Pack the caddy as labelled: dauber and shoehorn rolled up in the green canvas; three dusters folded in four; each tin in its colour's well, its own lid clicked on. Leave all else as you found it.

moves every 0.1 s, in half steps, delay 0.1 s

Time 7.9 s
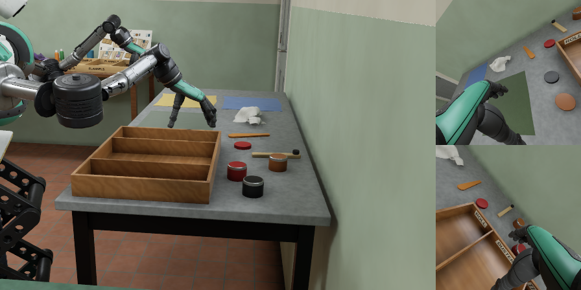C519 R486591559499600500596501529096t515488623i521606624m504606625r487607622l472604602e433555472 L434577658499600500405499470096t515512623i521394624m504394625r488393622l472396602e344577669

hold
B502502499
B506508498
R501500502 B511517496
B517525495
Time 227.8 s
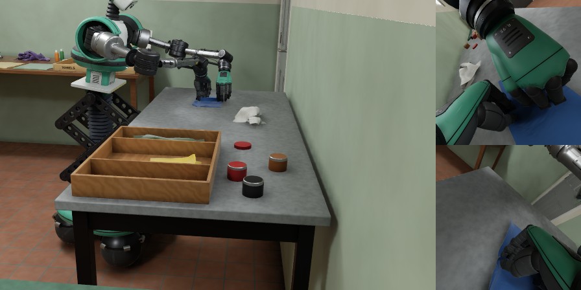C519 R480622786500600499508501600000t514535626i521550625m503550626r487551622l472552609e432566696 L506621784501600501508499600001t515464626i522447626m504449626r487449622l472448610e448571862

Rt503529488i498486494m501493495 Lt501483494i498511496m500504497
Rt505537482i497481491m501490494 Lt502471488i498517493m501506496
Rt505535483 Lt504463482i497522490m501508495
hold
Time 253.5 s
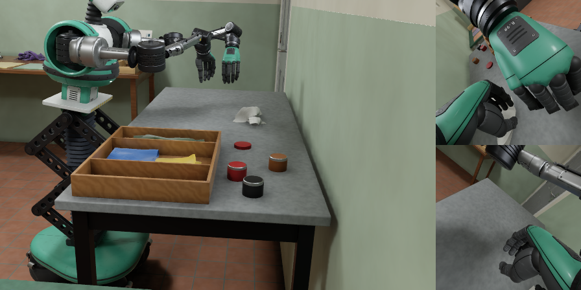C519 R487587730501600505511495599021t515529624i521565625m504564625r487565622l473567609e449551632 L514586727501600508511492599021t515471624i521435625m504435625r488435622l472433610e451556790

B508531499
B507525500
B506519500
B504514500
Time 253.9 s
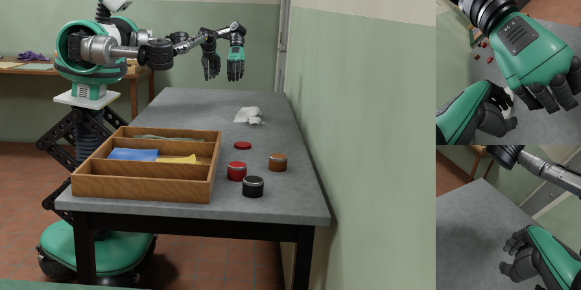C519 R492587742501600505511495599021t515529624i521565625m504564625r487565622l473567609e453551643 L519586739501600508511492599021t515471624i521435625m504435625r488435622l472433610e455556801

B502508500
hold
hold
hold
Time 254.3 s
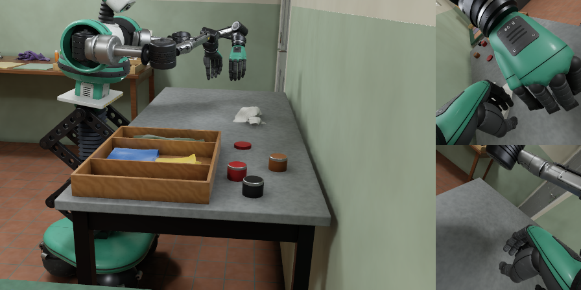C519 R493587745501600506511494599021t515529624i521565625m504564625r487565622l473567609e454551645 L520586742501600508511492599021t515471624i521435625m504435625r488435622l472433610e456556803

hold
hold
R501500487498502501500t500497500i500503500m500503500r500503500l500503500 L501500509498494501500t500503500i500497500m500498500r500497500l500497500
R504502470498506501500t500492500i500508500m500509500r500509500l500509500 L504500517497486500500t500508500i500492500m500492500r500491500l500491500
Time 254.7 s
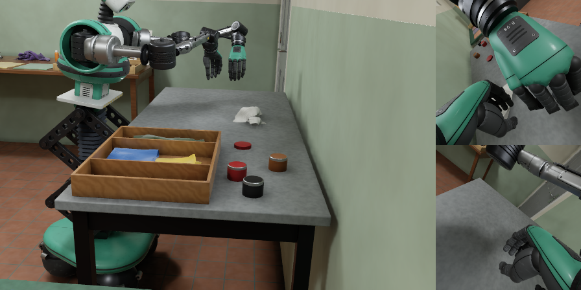C519 R493587744500600505512495599022t515529624i521565625m504565625r487565622l473567609e454551644 L520586742501600508509492599022t515471624i521435625m504435625r488435622l472433610e456556803

R508504453497510500500t500492500 L507500524494478499500t500508500i500492500m500492500
R513508442496512501500 L511502529494474499500
R519512437496512501500 L514502530493472500500
R523516439496512501500 L517506527493470500500
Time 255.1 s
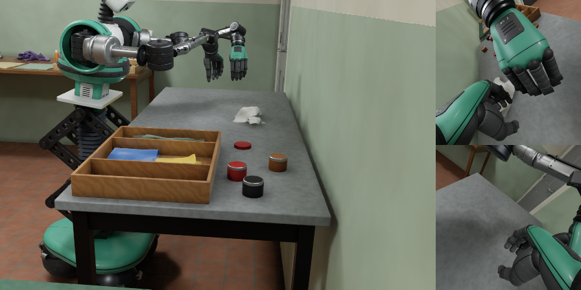C519 R495589734500600503519497598037t515521624i521572625m504573625r487573622l473576609e451552635 L522587747500600504494496600037t515479624i521427625m504427625r488427622l472425610e452557809

R527516442496512501500e489498466 L519508521494470499500
R531518444496512501500 L520508515494470499500
R538522446498514501500 L520510511497470500500
R543528447498514501500 L521516509500470500500
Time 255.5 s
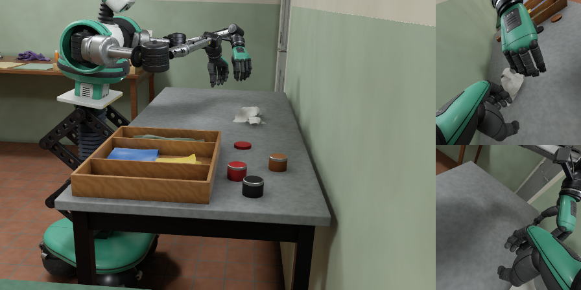C519 R501593721500600500527500596037t515521624i521573625m504573625r487574622l473576609e449553629 L526589751500600500472500596037t515479624i521427625m504427625r488426622l472425610e449559813

R547530449500512500500 L523520505500472500500
R551532454500512500500 L525522504500474500500
R553534457500512500500 L525526504500476500500
R554534462499512498500 L526528502500476500500e500500497
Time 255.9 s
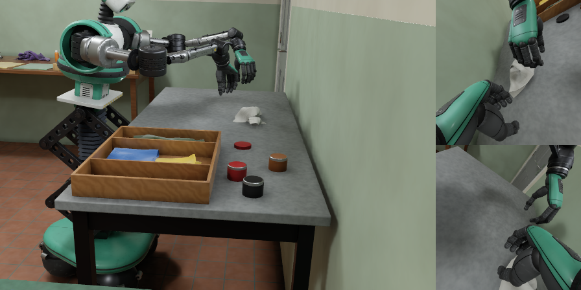C519 R512599711499600500537500593037t515521624i521573625m504573625r487574622l473576609e448557627 L531593752500600500453500588037t515479624i521427625m504427625r488426622l472425610e449560813

R556534465499512498500 L524528500500476500500
R554534469499510498500 L524526500500478500500
R543532474500508500500 L520524501500484500500
R533520481502506499500 L514516500499488498500
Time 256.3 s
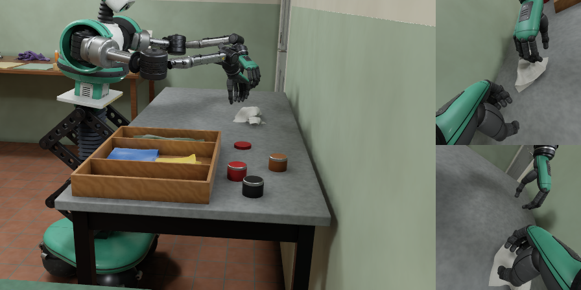C519 R523607703500600499544501590037t515521624i521573625m504573625r487574622l473576609e449560631 L536599752499600500439500579037t515479624i521427625m504427625r488426622l472425610e450561811

R517510493 L507508500
hold
R500498500
L499498498
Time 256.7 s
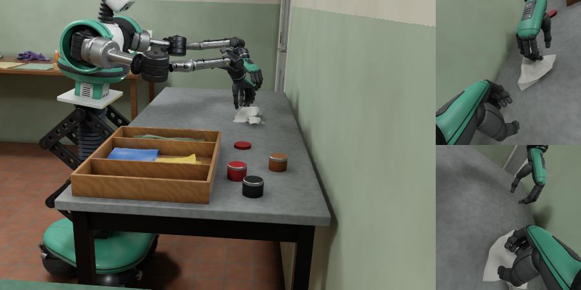C519 R526609702500600500545500589037t515521624i521573625m504573625r487574622l473576609e449560632 L538601752500600499436500577037t515479624i521427625m504427625r488426622l472425610e450561811

R499500498
R496506498500498500500
R492514496498494501500e497500495
R488522494497488500500
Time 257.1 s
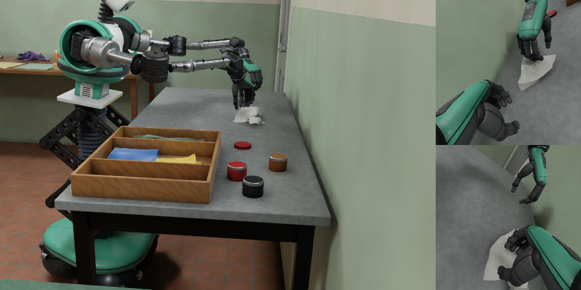C519 R525612701500600499543501590037t515521624i521573625m504573625r487574622l473576609e449561631 L538601752500600499436500577037t515479624i521427625m504427625r488426622l472425610e450561811

R489528491497484500500
R490536493498484501500
R494536495500488500500
R496530498500494500500
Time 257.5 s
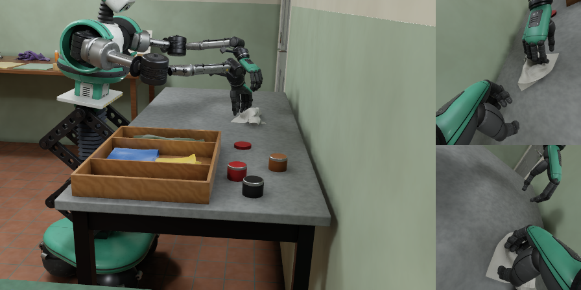C519 R524618699500600499534501594037t515521624i521573625m504573625r487574622l473576609e448564631 L538601752500600499436500577037t515479624i521427625m504427625r488426622l472425610e450561811

R498520501
R498510501
hold
hold
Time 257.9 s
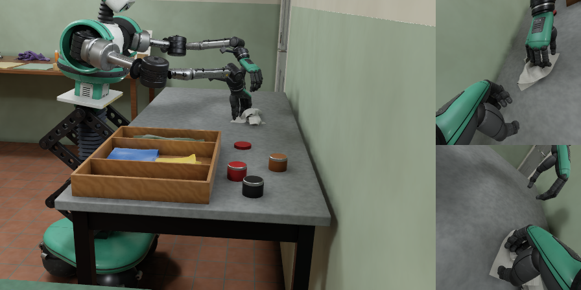C519 R523621699500600499533501594037t515521624i521573625m504573625r487574622l473576609e448565632 L538601752500600499436500577037t515479624i521427625m504427625r488426622l472425610e450561811

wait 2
R500502500
hold
R500504500
R500506500
R500506500
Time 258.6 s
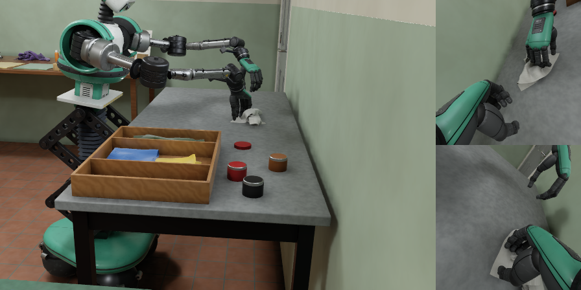C519 R523622699500600499533501594037t515521624i521573625m504573625r487574622l473576609e448566632 L538601752500600499436500577037t515479624i521427625m504427625r488426622l472425610e450561811

R500504500
R500504500
R500506500
R499506498
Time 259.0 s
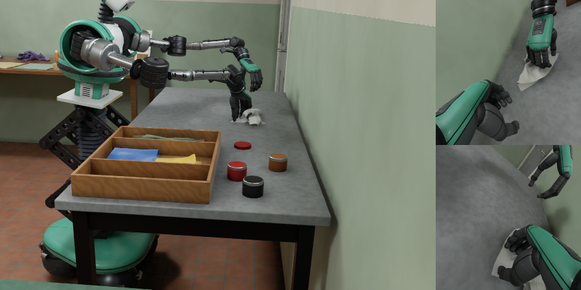C519 R524623700500600499533501594037t515521624i521573625m504573625r487574622l473576609e448566632 L538601752500600499436500577037t515479624i521427625m504427625r488426622l472425610e450561811

R499506498
Ri500501501
Rm500501501r500501500
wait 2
Rt500503500i500496500m500498501r500496500l500497500
Rt500505500i500494500m500496500r500495500l500495500
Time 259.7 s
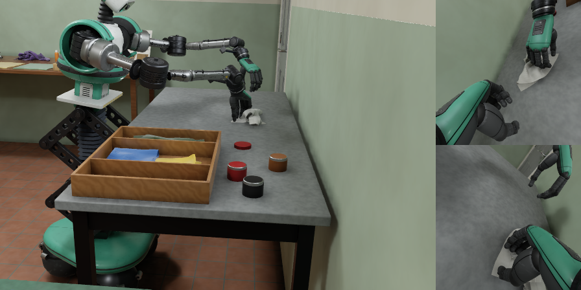C519 R524623700500600499533501594036t515521624i521572626m504573625r487573622l473575609e448566632 L538601752500600499436501577037t515479624i521427625m504427625r488426622l472425610e450561811

R499508498m500495500r500495500
Rt500504500i500494500m500495500r500495500l500495500
Rt500504500i500494500m500496500r500495500l500495500
Ri500494500m500496500r500495500l500495500
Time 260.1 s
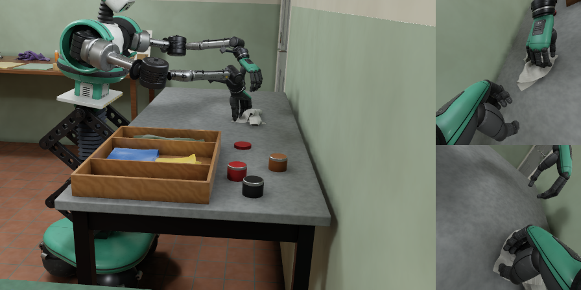C519 R524623700501600499533500594025t515526624i521565626m504566625r487567622l472569609e448567632 L538601752500600499436501577037t515479624i521427625m504427625r488426622l472425610e450561811

Rt500504500i500494500m500496500r500495500l500495500
R499506498t500504500i500494500m500496500r500495500l500495500
Rt500504500i500494500m500496501r500494500l500495500
Rt500504500i500494500m500496501r500494500l500495500
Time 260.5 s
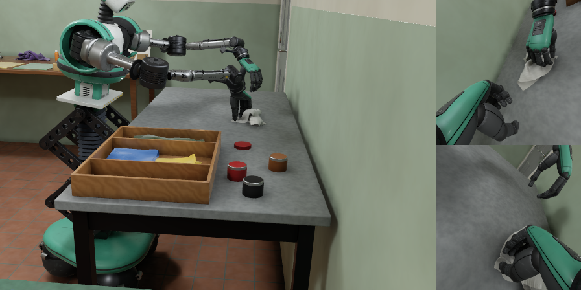C519 R524623700500600499533501594014t515530624i521557626m504561625r487561622l472562609e448566632 L538601752500600499436501577037t515479624i521427625m504427625r488426622l472425610e450561811

Rt500505500i500494500m500496500r500494500l500494500
Rt500505500i500493499m500495500r500494500l500494500
Rt500505500i500493499m500495500r500494500l500494500
Rt500505500m500495500r500494499l500494500
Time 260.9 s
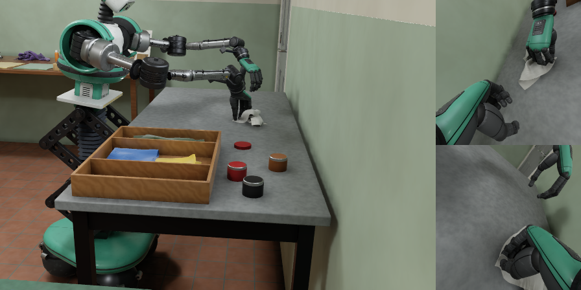C519 R524623700500600499533501594003t515535625i521551626m504555625r487554622l472555609e448566632 L538601752500600499436501577037t515479624i521427625m504427625r488426622l472425610e450561811

Rt500506500i500496499m500495500r500494499l500494500
R500508497t500502500m500495500r500495500
Rm500495500
R499508498t500505499i499496499m500500499
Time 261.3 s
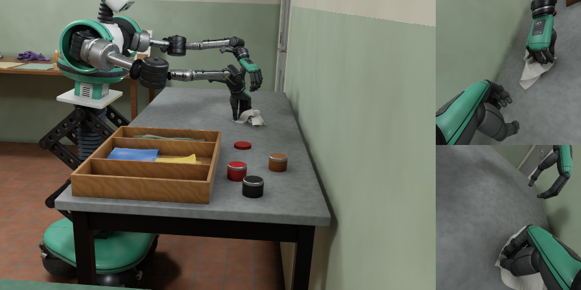C519 R524622700500600499533501594000t515535625i522551626m504550626r487547622l472549610e448566632 L538601752500600499436501577037t515479624i521427625m504427625r488426622l472425610e450561811

Rt501518494i499491496m500498498
R499506498t503530488i498485494m500495497
Rt504536483i497480491m501492496
R500506500m501493496
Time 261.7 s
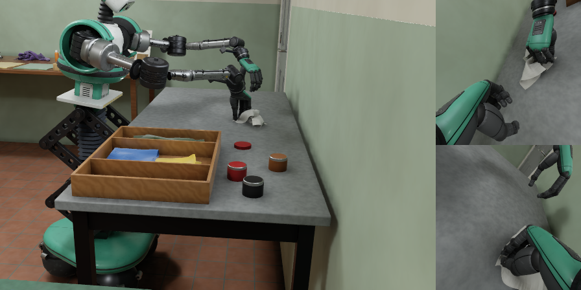C519 R524623699500600499533501594000t515539625i522551626m504549625r487547622l472549609e448566632 L538601752500600499436500577037t515479624i521427625m504427625r488426622l472425610e450561811

Rt504534483m501493496
hold
hold
Rm500492496
hold
hold
hold
R500508500
hold
hold
R499506498
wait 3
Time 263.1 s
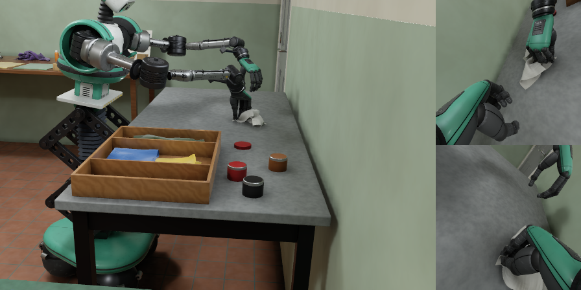C519 R524623699500600499533501594000t516539625i523551626m504549625r487547622l472549609e448566632 L538601752500600499436501577037t515479624i521427625m504427625r488426622l472425610e450561811

R499490498
R496480498
R492462496500502500500
R485450493500504500500
R483442493503506500500
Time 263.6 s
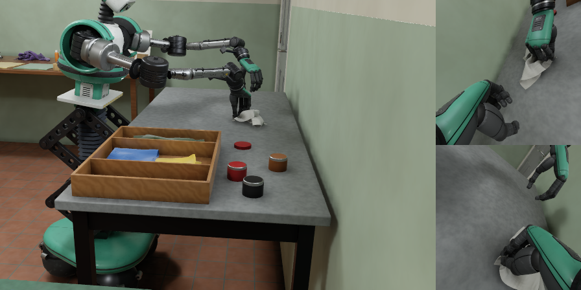C519 R523617699500600499534501594000t516539625i523551626m504549625r487547622l472549609e447564629 L538601752500600499436500577037t515479624i521427625m504427625r488426622l472425610e450561811

R479444491503506500500
R476446487501508502500
R472450485500510500500e483474463
R468454483500510500500e482472461
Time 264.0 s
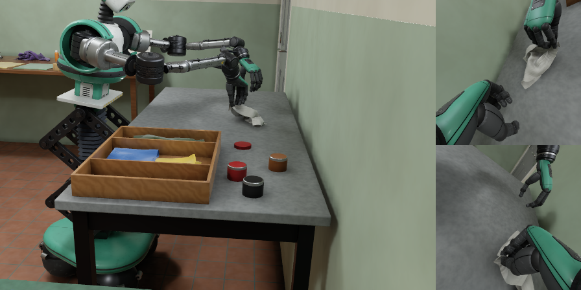C519 R517604696500600500540500591000t516539625i523551626m504549625r487547622l472549609e444559622 L538601752500600499436500577037t515479624i521427625m504427625r488426622l472425610e450561811

R467454481500510500500
R465456481500510503500
R463458479500510503500
R462458478500512500500
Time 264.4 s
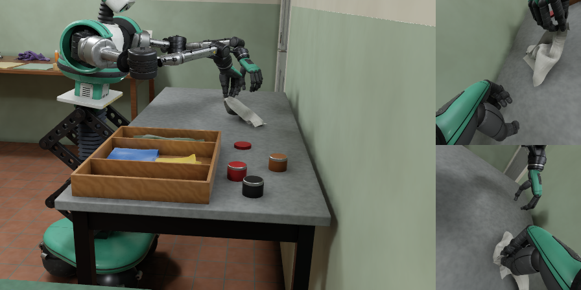C519 R511596693500600499546501589000t516539625i523551626m504549625r487547622l472549609e440554614 L538601752500600499436500577037t515479624i521427625m504427625r488426622l472425610e450562811

R462460478500514500500
R461460479500514500500
R459462477501514502500
R459464477501514502500
